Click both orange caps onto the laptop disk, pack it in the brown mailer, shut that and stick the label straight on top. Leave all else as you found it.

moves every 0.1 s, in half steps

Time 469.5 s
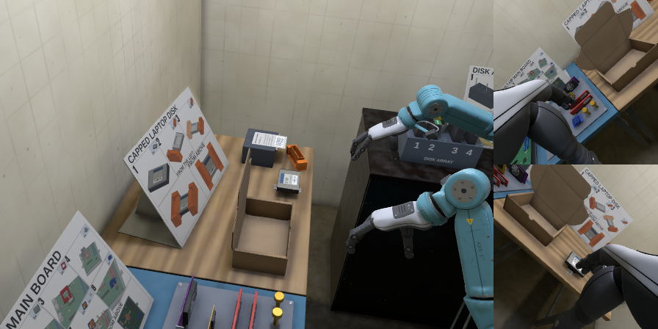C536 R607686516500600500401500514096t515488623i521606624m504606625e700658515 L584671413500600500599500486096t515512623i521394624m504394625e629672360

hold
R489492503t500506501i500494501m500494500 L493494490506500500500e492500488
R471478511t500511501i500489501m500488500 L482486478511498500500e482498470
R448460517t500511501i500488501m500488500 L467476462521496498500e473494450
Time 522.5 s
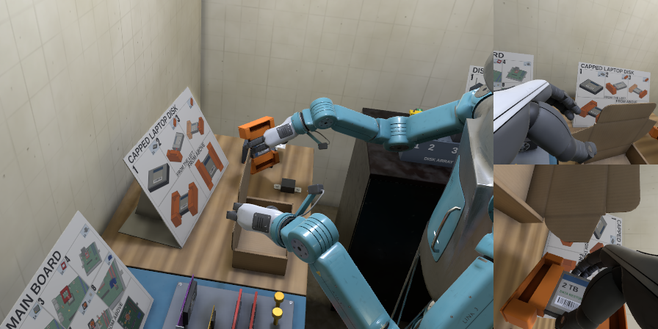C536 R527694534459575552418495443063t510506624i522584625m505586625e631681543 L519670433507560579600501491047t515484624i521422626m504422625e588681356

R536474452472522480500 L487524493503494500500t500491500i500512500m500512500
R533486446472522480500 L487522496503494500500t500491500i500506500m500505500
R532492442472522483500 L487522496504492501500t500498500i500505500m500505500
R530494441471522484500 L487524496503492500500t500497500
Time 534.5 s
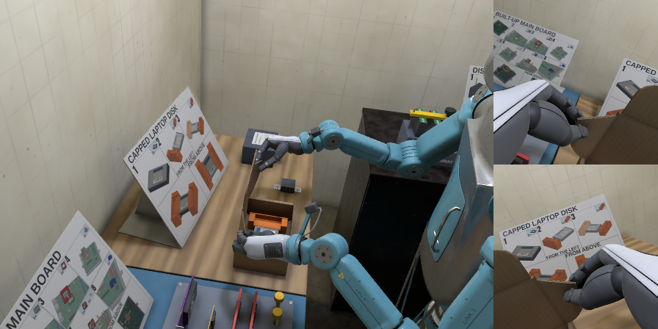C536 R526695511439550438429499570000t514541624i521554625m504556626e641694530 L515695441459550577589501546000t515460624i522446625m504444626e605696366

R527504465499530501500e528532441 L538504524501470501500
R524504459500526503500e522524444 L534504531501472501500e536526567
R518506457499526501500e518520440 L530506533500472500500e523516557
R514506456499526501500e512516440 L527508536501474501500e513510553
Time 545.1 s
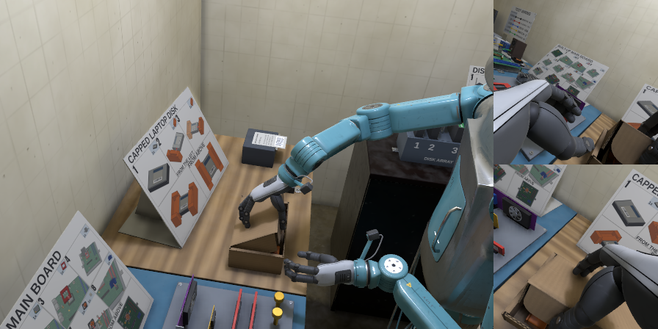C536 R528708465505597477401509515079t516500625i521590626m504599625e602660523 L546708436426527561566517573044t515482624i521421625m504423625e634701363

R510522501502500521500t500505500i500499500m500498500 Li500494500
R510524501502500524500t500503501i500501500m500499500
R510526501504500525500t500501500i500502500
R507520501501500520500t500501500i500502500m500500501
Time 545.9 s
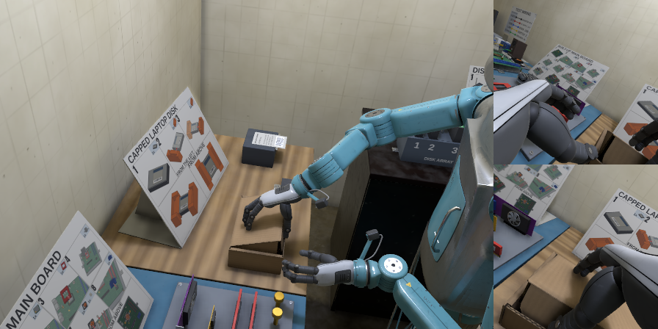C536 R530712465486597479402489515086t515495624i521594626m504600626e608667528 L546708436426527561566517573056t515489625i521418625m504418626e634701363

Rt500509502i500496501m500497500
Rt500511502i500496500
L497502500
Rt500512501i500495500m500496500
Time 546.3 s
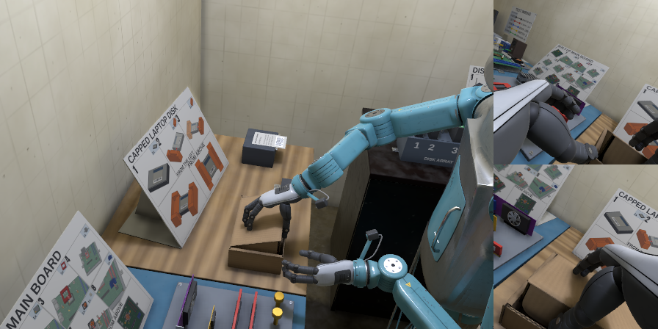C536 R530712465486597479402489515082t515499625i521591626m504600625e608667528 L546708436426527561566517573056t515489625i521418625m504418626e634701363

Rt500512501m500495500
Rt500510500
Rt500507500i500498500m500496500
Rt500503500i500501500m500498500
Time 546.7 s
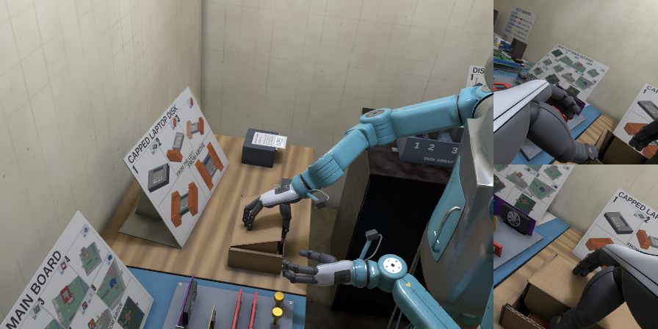C536 R530712465486597479402489515078t515501625i521590626m504600625e608667528 L546708436426527561566517573056t515489625i521418625m504418626e633701363

Rt500501500
R503502503t500500501i500502500m500499500
R513494501
R521482498501500501500t500501500i500501500
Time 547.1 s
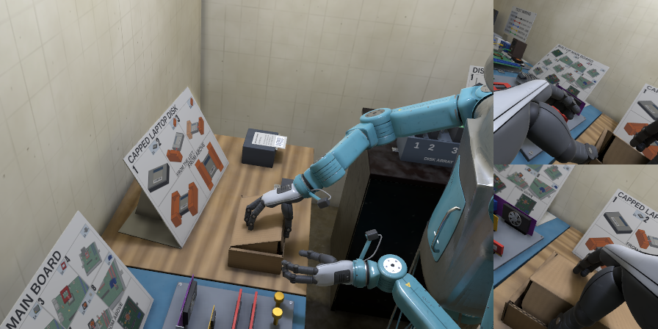C536 R531712465486597479402489515083t515498625i521592626m504600625e609667529 L546708436426527561566517573056t515489625i521418625m504418626e633701363

R529474489505500507500t500503500i500499500e502496513
R535472483506500511500t500506500i500498500m500498500e502498510
R541482486t500497499i500504499m500497500e506502508
R542496490500500497500m500498500
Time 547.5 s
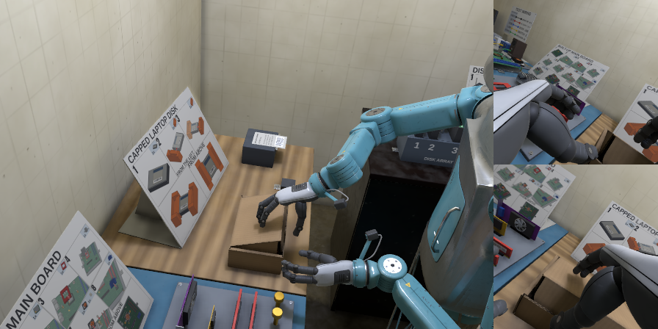C536 R538707462480596482403483514077t516503625i521592626m504597625e610667531 L546708436426527561566517573056t515489625i521418625m504418626e633701363

R532516495499500486500
R517522497498500485500
R506514500
R503508500
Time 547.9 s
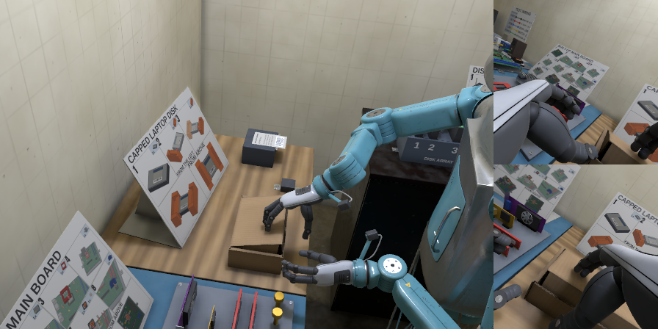C536 R543709462487597481402490515085t515498624i521596625m504598625e610668531 L546708436426527561566517573056t515489625i521418625m504418626e633701363

Rm500498501
R500500500500500500500
Rm500497501
hold
Rm499497500
hold
R501504499500500497500m499496500
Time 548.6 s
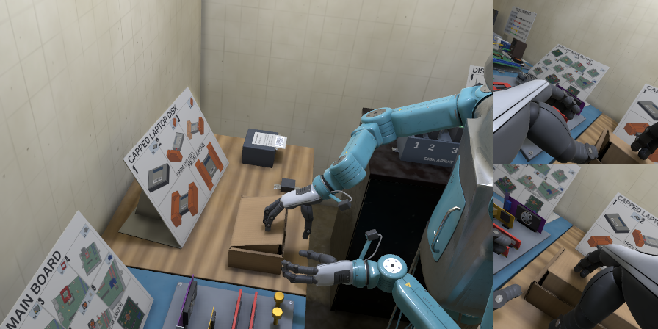C536 R543709462487597481402490515084t515497624i521596625m504597625e610668531 L546708436426527561566517573056t515489625i521418625m504418626e633701363

R504512498500500494500
R507522498500498489500m500496500
R507530498497498483500
R504528498497500483500
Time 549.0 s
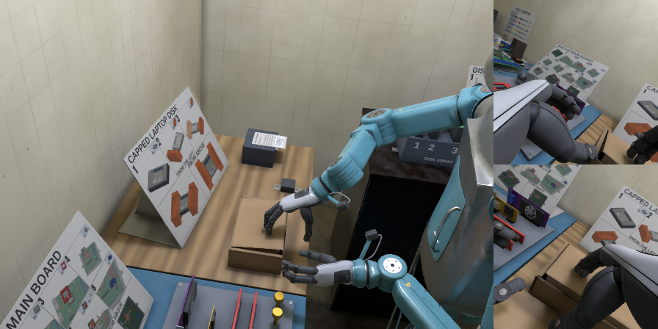C536 R544713461494598480401496514084t515497624i521596625m504597625e610669531 L546708436426527561566517573056t515489625i521418625m504418626e633701363

R501522499
R500512500
hold
hold
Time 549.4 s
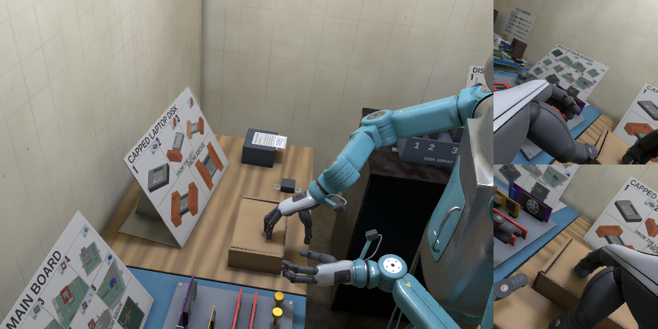C536 R544715461497598479401500514083t515497624i521596625m504596625e610669530 L546708436426527561566517573056t515489625i521418625m504418626e633701363

R501482501t500507500i500493500m500493500 L496498499494506500500
R503460506503498497500t500512500i500487500m500488500 L493496496490512502500
R505456518513488498500t500514500i500486500m500488500 L488496495487516502500
R511474529523480499500t500513500i500486500m500488500 L487494496483520501500
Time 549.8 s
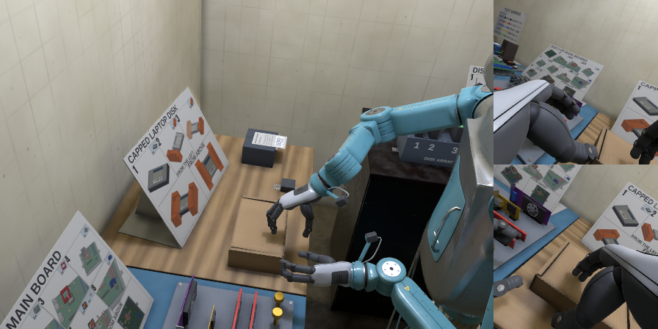C536 R545709463499599483401500511062t516508624i521585625m504585625e609666531 L545708435430531564571521567056t515489625i521418625m504418626e631699359

R513486536528476499500t500512500i500487500m500488500e491464524 L486494495480524501500
R513492539530474497500t500510500i500488500m500488500 L486494495479524502500
R514494538530474497500t500509500i500496500m500495500 L486492495480524504500
R514496538530476497500t500502500i500496500m500496500 L486492495482524502500
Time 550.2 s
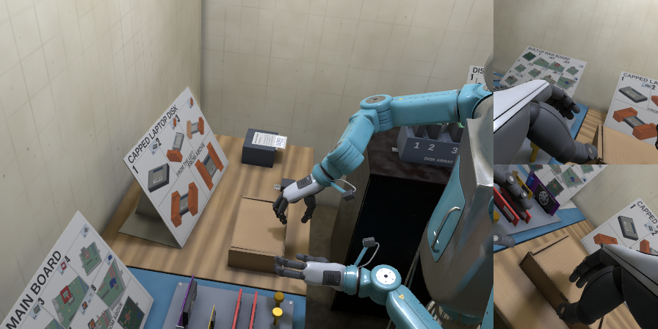C536 R548707472501600504400501492036t516520624i521571625m504572625e608660536 L542707435441540570581531550056t515489625i521418625m504418626e624694350

R514496538528476499500t500502500m500498500 L486494495480524501500
R514496538528476499500t500499500i500501500m500500501 L483494495479522502500
R514496538530474497500t500508499i500496500m500498500 L484494496480522504500
R514496538530474497500t500501500i500499500m500499500 L486494495482524502500
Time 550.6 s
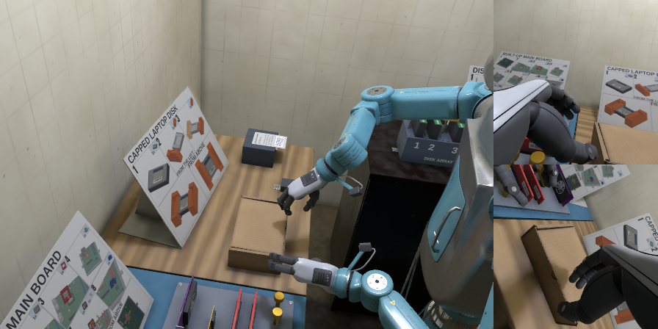C536 R551706480499597523403504477034t516522624i521570625m504571625e608655541 L540706434451548573586538533056t515489625i521418625m504418626e615687342

R516498539530476497500t500504499i500498499m500498499 L486494495480524501500
R516498539530476497500t499499500i500501500m500499500e502472518 L484494496480524501500e452450469
R516496539527476498500 L486492498482524502500e454450473
R514496538527476498500t500499501i500501501 L484492496482524502500
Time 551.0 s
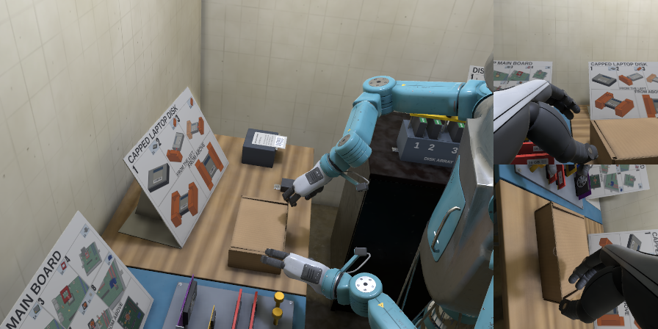C536 R554705490494589545410514460029t515525624i521569625m504569625e609649545 L537705433465559573590543509056t515489625i521418625m504418626e606677336

R517498538530476497500 L486494498479524502500
R517498538530476497500 L486494498479522502500
R516498539528476499500 L484494496480522501500
R517498540528474499500 L484494496480524501500
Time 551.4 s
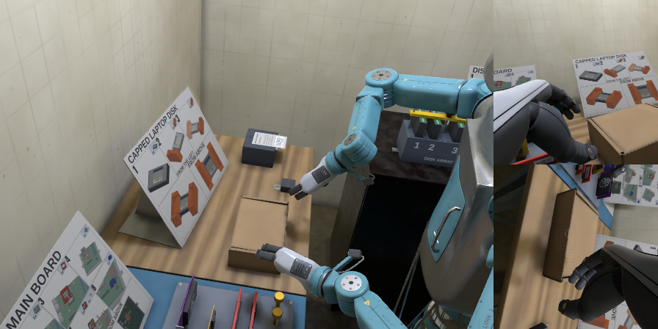C536 R557704499485578561418525448030t515524624i521569625m504569625e610646549 L534704433476569568589544487056t515489625i521418625m504418626e598667333

R517498540530474497500 L486492498480524501500
R517498540530476497500 L487492496482524502500
R517498540530476497500e509478517 L486494498482524502500
R517500540528476499500e512476519 L486494498479524502500
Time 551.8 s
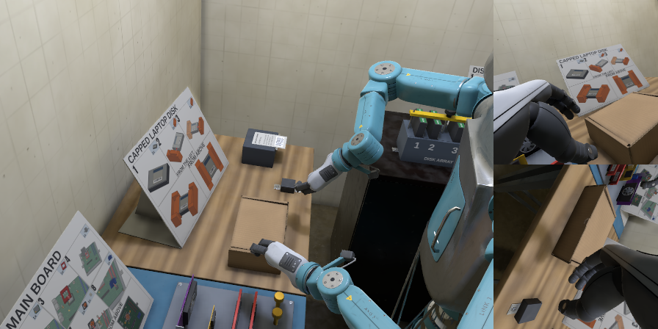C536 R560703507475566571428536441029t515524625i521569625m504569625e613642553 L532703432485577562585542468056t515489625i521418625m504418626e590657332

R514500541528476499500 L486494498479522502500
R514500541528476496500 L486492498482522502500
R512504543528474496500 L487492499482524502500
R509506546527474498500 L486492501480524501500
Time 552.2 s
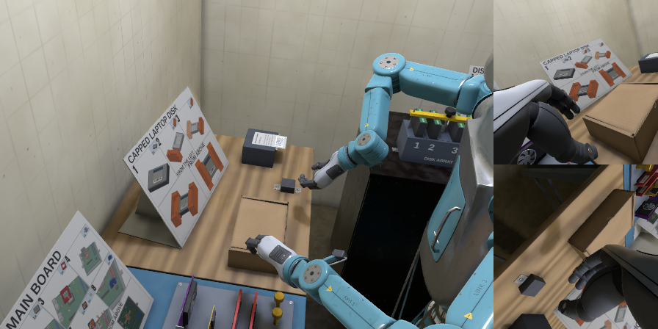C536 R563703517460549578442552438029t515524625i521569625m504569625e617638557 L529702431494586551576537446056t515489625i521418625m504418626e582644334

R506508549527474498500 L486494501479524502500
R505510548527474495500 L486494501479524502500
R503510549527474495500 L486494498479522502500
R503510549525474496500 L484494496479522502500
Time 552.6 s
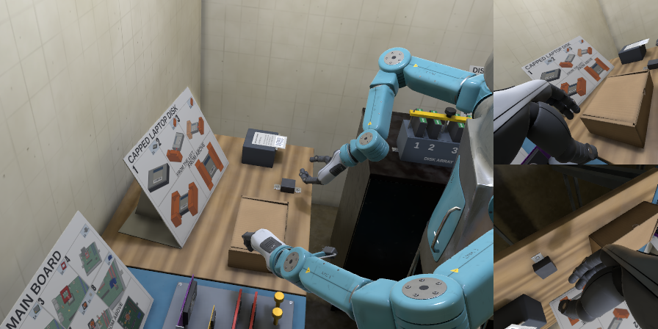C536 R564704527446534577456566439029t515524625i521569625m504569625e622635562 L526701431500592538564529429056t515489625i521418625m504418626e572626343

R504508542523476496500e520496513 L487494496482518502500e472428553
R503506535518480498500e530504520 L489494498486516501500e484460535
R501506531517484497500e530510517 L493498496487516499500e490480523
R501506537520480496500e538508521 L491496497485518502500e490482526
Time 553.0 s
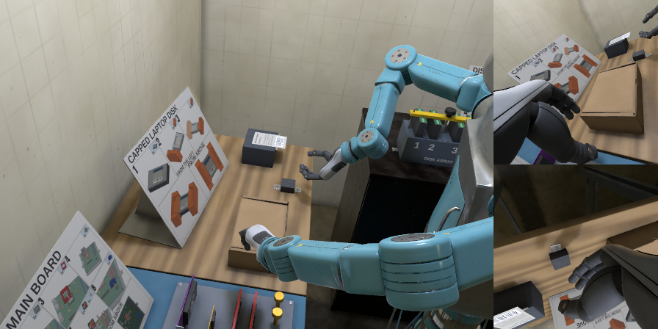C536 R564705534436526573465574443029t515524625i521569625m504569625e629635567 L524700430503596529555522420056t515489625i521418625m504418626e568615351

R505510545523476496500e549514526 L490498499482520502500e488484530
R505510551525474496500e556516528 L486496501479522502500e488482533
R503508552527474495500e555512523 L487496499479522502500e487484534
R503508552527472495500e555508521 L487494499480522501500e487486534
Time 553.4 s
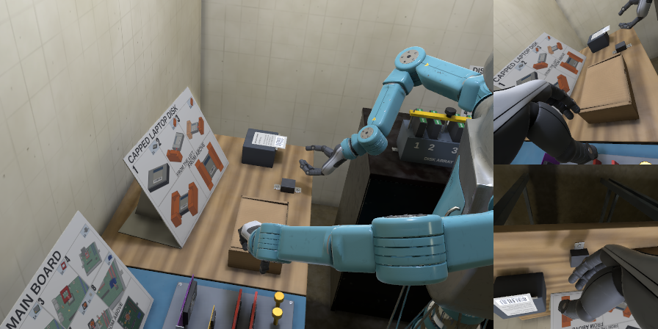C536 R564707545423515563479586453029t515524625i521569625m504569625e640638572 L521699429505599513540510409056t515489625i521418625m504418626e566612358

R503508552525472496500e552504518 L487494499480524501500e487488532
R503510552525472496500e552506515 L489496500479524502500e490496532
R503512552528474496500e546504512 L489496500480522504500e491500530
R502512551528474496500e544504511 L489496503482522502500e490502532
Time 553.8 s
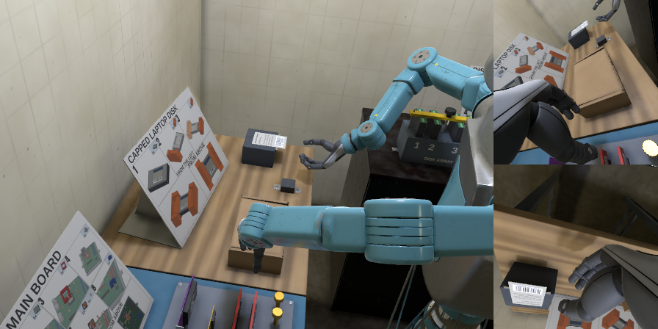C536 R564708556412506548489594468029t515524625i521569625m504569625e650639576 L519698428504600497524496403056t515489625i521418625m504418626e563611364

R503514549525474496500e539504508 L487496505482524502500e488506533
R503512535517482497500 L492498506487516502500e492504523
R502506515 L497498503494506500500e496502510
hold
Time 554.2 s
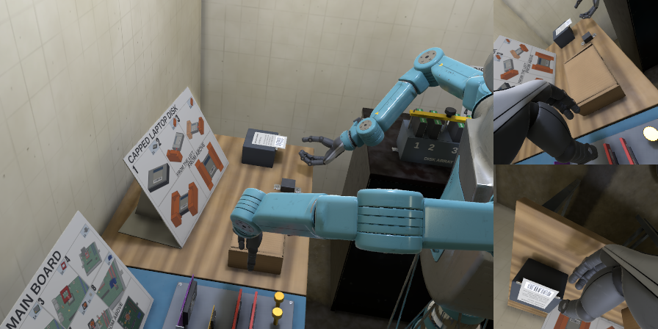C536 R564710563407503537495598479029t515524625i521569625m504569625e656639577 L517697429503599487513487402056t515489625i521418625m504418626e562611369

hold
L500502500
hold
R499504507504496501500 L499500513497502500500
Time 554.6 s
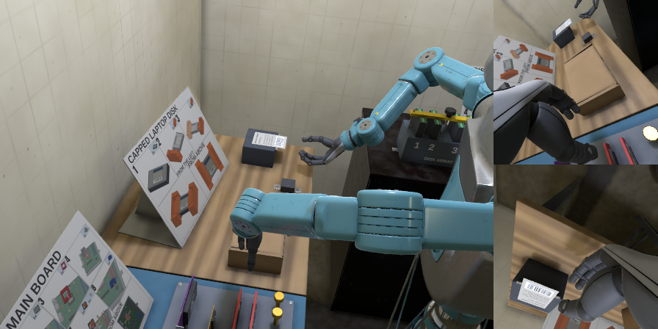C536 R565710562407503537495598479029t515524625i521569625m504569625e655639577 L517698429503599488513487402056t515489625i521418625m504418626e562612369

R500510527514486499500e503500500 L494498541493508502500e489512536
R503518547523476496500e519500504 L493498570490510502500e484524556
R502520554527472495500 L493500584494506500500e484530561
R496520548524476495500 L496500581e488528557
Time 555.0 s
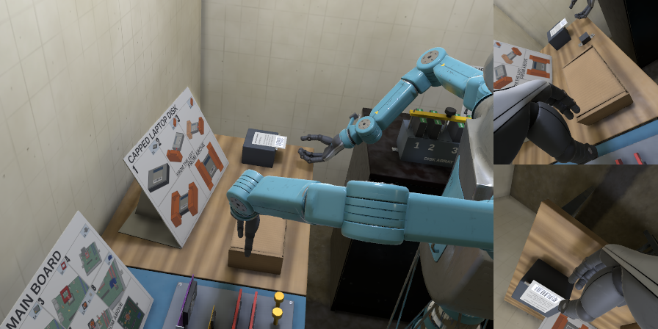C536 R564713570403500523499600493029t515524625i521569625m504569625e658639577 L516697441502598482508482402056t515489625i521418625m504418626e559616379

R481518532514486497500 L498500561
R474516517507494498500 L499500540
R480506506 L498498520
R493500502500500500500
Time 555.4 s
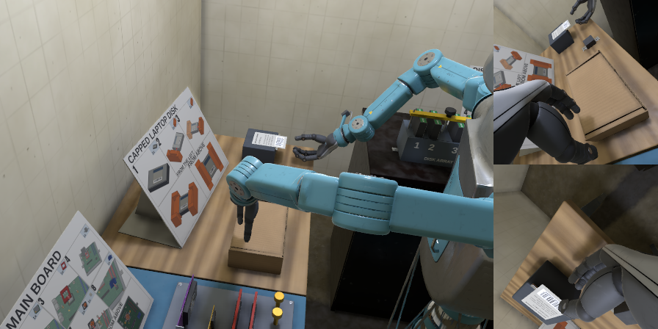C536 R560716574401501516501600500029t515524625i521569625m504569625e655641577 L515697450502598482508482402056t515489625i521418625m504418626e558618387

hold
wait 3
R501500499
hold
L501500499
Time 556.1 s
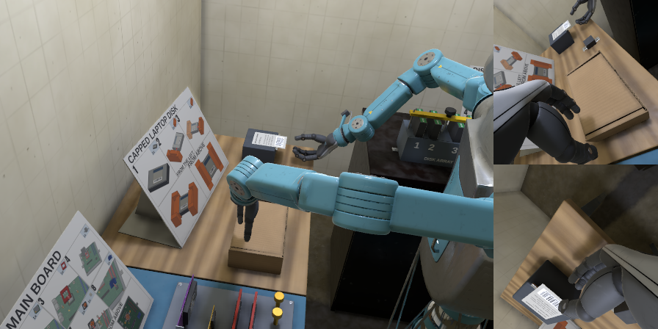C536 R560716574401501516501600500029t515524625i521569625m504569625e655641577 L515697450502598483508483402056t515489625i521418625m504418626e558618386

hold
hold
R480500506t500502500i500498500m500498500
R461500513t500506500i500495500m500495500
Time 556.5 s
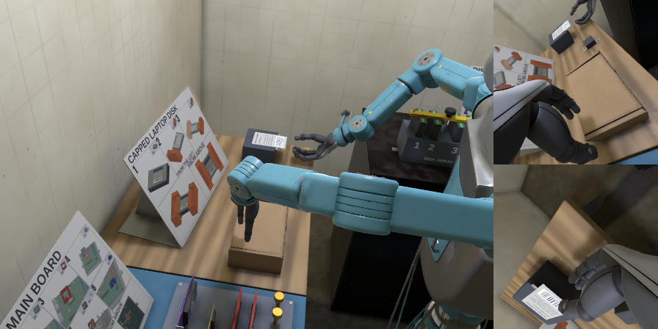C536 R559716575401501516501600500029t515525625i521569625m504568625e654641576 L516697450502598483508483402056t515489625i521418625m504418626e558618386

R452500510i500495500
R461500507t500505500i500495500m500495500
R472500504t500504500i500495500m500495500
R483500503t500504500i500495500m500495500
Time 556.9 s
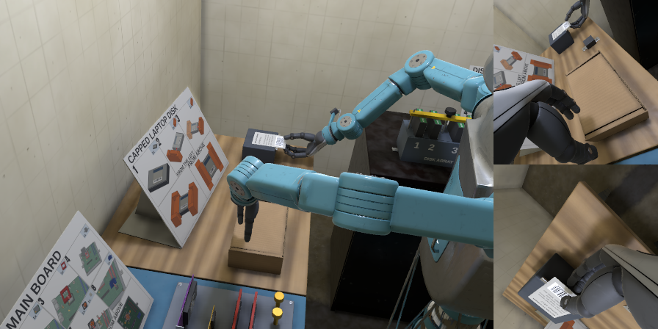C536 R551716576401501516500600500016t516531625i521563626m504562625e648641575 L515697450502598483508483402056t515489625i521418625m504418626e558618386

R493500502t500505500i500494500m500495500
Rt500505500i500494500m500495500
Rt499505500i500494500m500495500
Rt499505500i500494500m500495500
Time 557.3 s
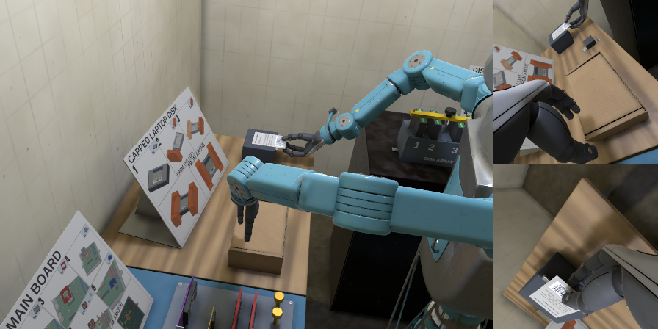C536 R550716577401501516501600500004t515537625i521556626m504556625e647641574 L516697450502598483508483402056t515489625i521418625m504418626e558618386

Rt500505500i500495500m500495500
Rt500505500m500496500
Rt500503499i500497499m500499500
Rm500500499
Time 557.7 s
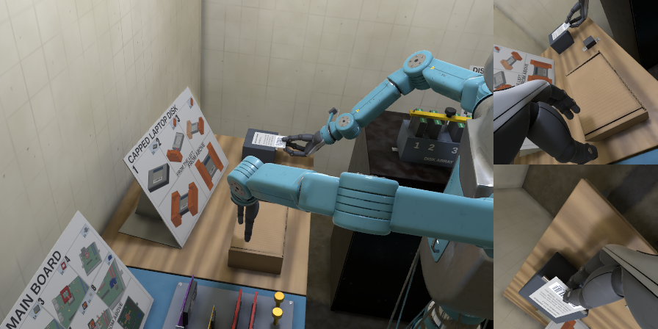C536 R550716577401501516501600500000t515539625i521552626m504552626e647641574 L516697450502598483508483402056t515489625i521418625m504418626e558618386

hold
hold
R508490497
R520478496
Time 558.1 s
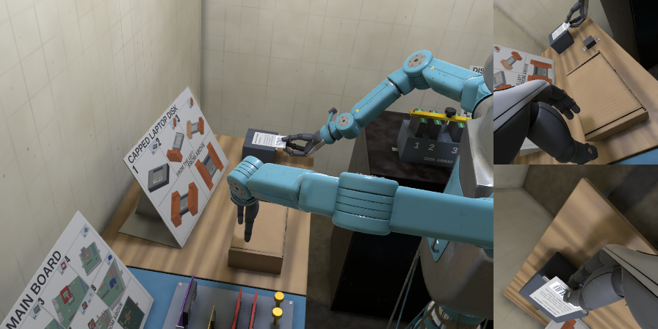C536 R550715577401500516500600500000t515540624i521553626m504553625e647641575 L515697450502598483508483402056t515489625i521418625m504418626e558618386

R538454492e546472515
R548430484m500498499e570468519 L500498500
R531440455498500496500e547478511
R507462425500498492500
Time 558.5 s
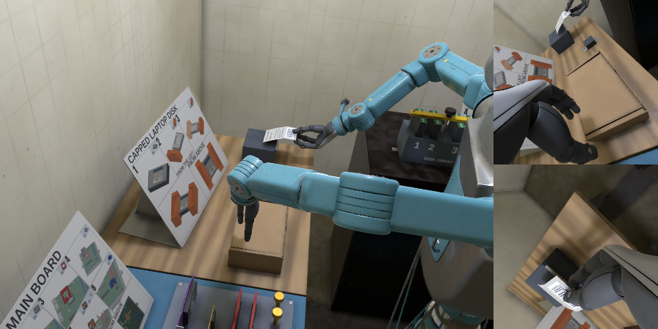C536 R558704572401502517502600499000t515540624i521552626m504553625e658635578 L516697450502598483508483402056t515489625i521418625m504418626e558618386

R488480407500498489500m500499500
R479490402498498487500
R478494400497500489500
R478494400498500490500
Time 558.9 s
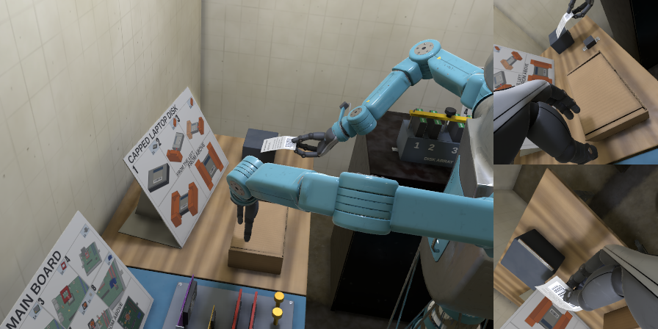C536 R554701551402511515510599498000t515540624i521552626m504553625e647633575 L515697450502598483508483402056t515489625i521418625m504418626e558618386

R478496400498498487500
R476496399498498487500
R476496399497500489500
R478496400498500487500
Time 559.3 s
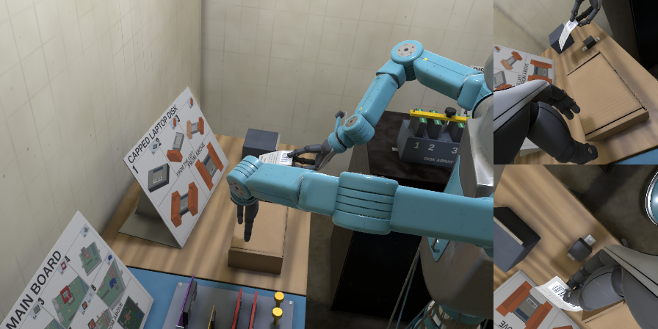C536 R550701530403519515519598497000t515540624i521552626m504553625e630632568 L515697450502598483508483402056t515489625i521418625m504418626e558618386

R477494402498500487500e419492441
R478494400500498489500e423490436
R478496400498498490500e428494431
R478496400497500489500
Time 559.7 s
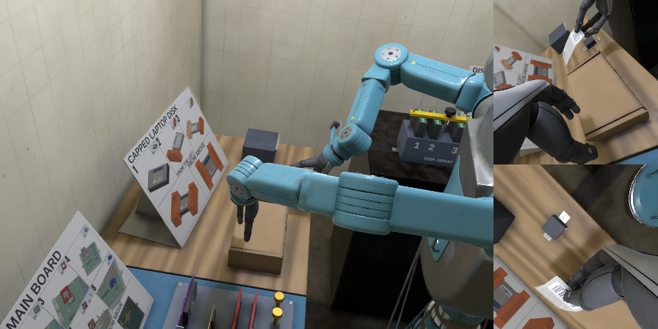C536 R546700511405527514527596497000t515540624i521552626m504553625e613631554 L515697450502598483508483402056t515489625i521418625m504418626e558618386

R477494402498500487500
R478496400498498487500
R478496400498498487500
R479496405497500489500
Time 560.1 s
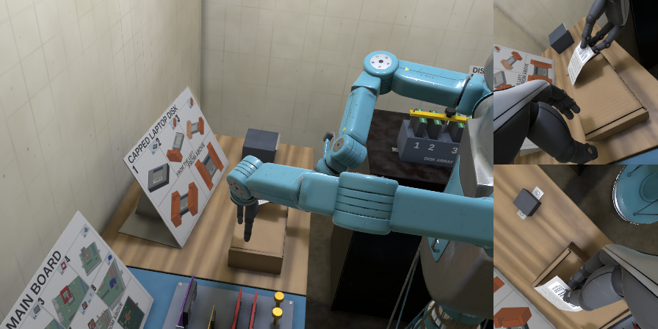C536 R541700490407535513535594495000t515540624i521552626m504553625e601631538 L515697450502598483508483402056t515489625i521418625m504418626e558618386

R483496424498500490500
R490498447
R495498473
R497498492500498500500
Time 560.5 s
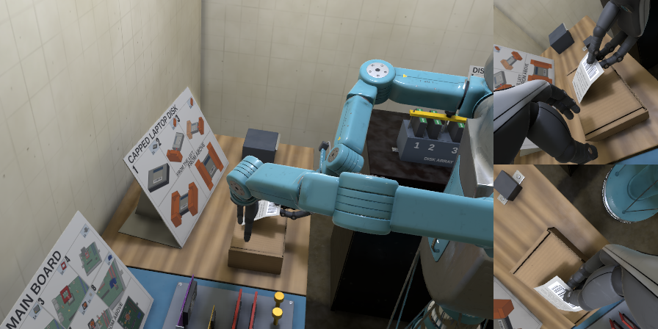C536 R538699475410541513541591494000t515540624i521552626m504553625e597632527 L515697450502598483508483402056t515489625i521418625m504418626e558618386

hold
hold
R501510501499500499500 L502506510
R504520501497498497500 L504514523
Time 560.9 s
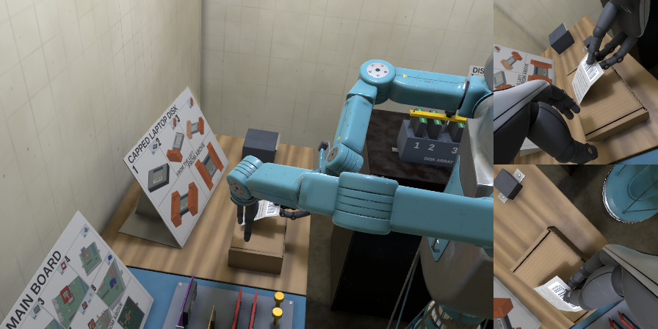C536 R538700475410541512541591494000t515540624i521552626m504553625e597632527 L515697451502598483508483402056t515489625i521418625m504418626e558618387

R504528501497498494500 L504524537
R506534500497496492500 L505528545
R506538497495496490500 L505530548
R504538498495498490500 L506530546
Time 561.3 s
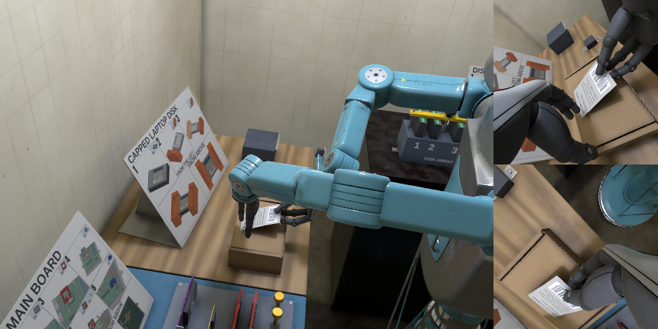C536 R539707475412546509546589493000t515540624i521552626m504553625e597636528 L516703460502598483508483402056t515489625i521418625m504418626e558623395

R503530500498500493500 L507534545
R501520501500500494500 L507536539e504540531
R501510499 L508532527e502538518
L506524514e502526507
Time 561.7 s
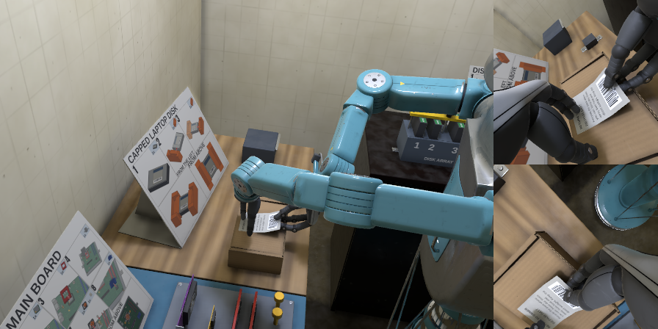C536 R539712475414550508550586492000t515540624i521552626m504553625e597639527 L518710468502598483508482402056t515489625i521418625m504418626e558630402

L503512508
hold
hold
R500500500
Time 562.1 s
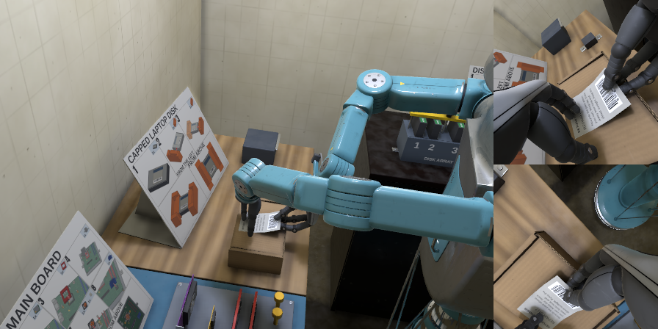C536 R539712475414550508550586492000t515540624i521552626m504553625e597639527 L518712469502598483508483402056t515489625i521418625m504418626e559632403

hold
L499508499500502500500
L499516499
L500516500
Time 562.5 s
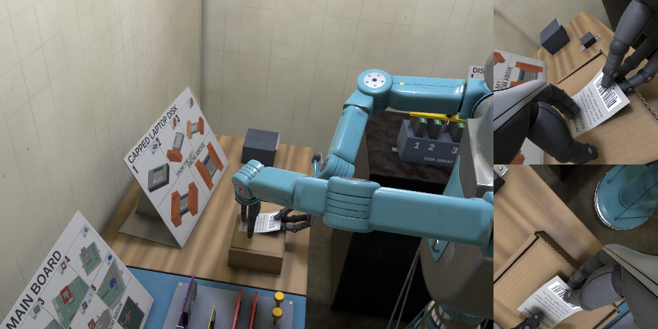C536 R539712475414550508550586492000t515540624i521552626m504553625e597639527 L518713469502599483507483402056t515489625i521419625m504418625e559633403

L500514500
hold
L500512497i500497500m501498500
hold
